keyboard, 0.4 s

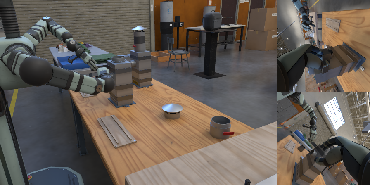R -199 296 1022, -16 62 77, -15 -78 60, 36, tips 13 15 104, 20 64 106, 6 64 105, -8 34 55. L -282 302 1290, 60 76 23, -41 5 91, 1, tips 12 -32 104, 20 -45 105, 5 -45 105, -9 -36 47. Base. Camera 521, -1 34 94, 100 4 0

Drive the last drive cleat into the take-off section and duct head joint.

L> d3 r1 w1 x1
